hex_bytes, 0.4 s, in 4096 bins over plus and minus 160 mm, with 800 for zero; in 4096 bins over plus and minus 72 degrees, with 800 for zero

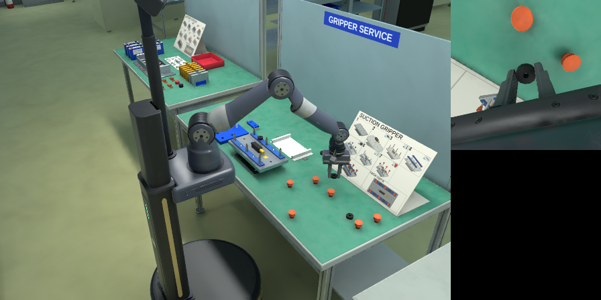R 429 1075 1432, 0 100 0, -99 0 13, 29. Base. Camera 1140, -3 54 84, 100 5 0

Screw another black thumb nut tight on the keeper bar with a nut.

598B5C5A5803806505FF2800800800
